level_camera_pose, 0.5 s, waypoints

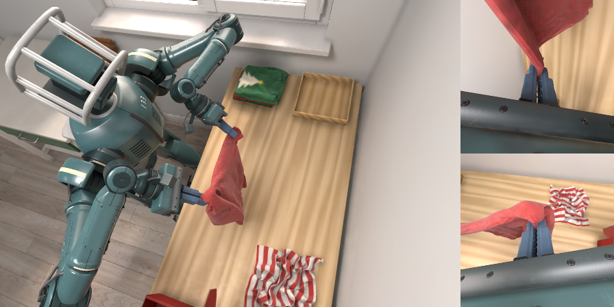R -165 642 182, 69 72 -8, 1 -12 -99, 3. L -100 746 426, 60 73 -32, -54 67 51, 4. Base. Camera 1045, -13 89 43, 99 14 0
R459660295569572492501488401003 L475686357560573468446567551004 B500500500

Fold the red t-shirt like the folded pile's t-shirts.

R470645305580559490490496401002 L488674368571563468458574553002
